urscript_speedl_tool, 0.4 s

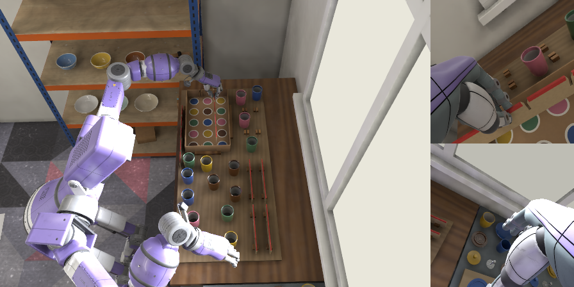R -20 1149 380, 0 100 0, 99 0 -15, 96, tips 15 -12 123, 21 106 124, 4 106 125, -13 107 122. L -32 1371 1209, 7 100 0, -100 7 -1, 0, tips 15 -40 124, 23 -54 125, 5 -53 125, -10 -42 56. Base. Camera 1506, -2 83 56, 100 2 0

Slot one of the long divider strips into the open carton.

speedl(in_tool([0.000, 0.000, 0.000, 0.00, 0.00, 0.00]), a=5) # right
rq_move(0) # right
set_thumb([0.000, 0.000, 0.000]) # right
set_index([0.000, 0.000, 0.000]) # right
set_middle([0.000, 0.000, 0.000]) # right
set_ring([0.000, 0.000, 0.000]) # right
speedl(in_tool([0.004, 0.004, 0.019, 0.04, 0.07, 0.07]), a=5) # left
rq_move(255) # left
set_thumb([0.000, 0.000, 0.000]) # left
set_index([0.000, 0.000, 0.000]) # left
set_middle([0.000, 0.000, 0.000]) # left
set_ring([0.000, 0.000, 0.000]) # left
set_base([0.000, 0.000, 0.000])
